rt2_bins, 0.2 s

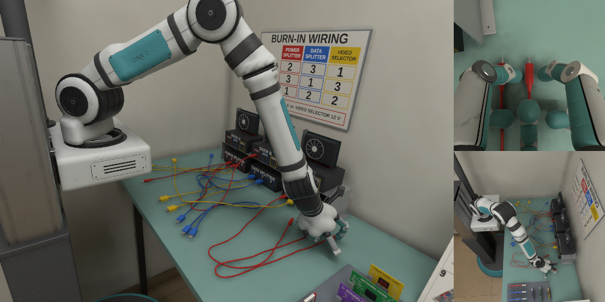R 567 -391 815, 56 -9 -82, -74 -49 -46, 35, tips 0 -29 146, 29 -9 146, 16 22 108, 12 -17 93, -25 -9 109. Base. Camera -43 -704 1305, 56 75 -36, 81 -58 6

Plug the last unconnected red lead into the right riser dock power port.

0 128 128 121 128 128 128 199 128 128 128 128 128 128 128 128 128 128 128 128 128 128 128 128 128 128
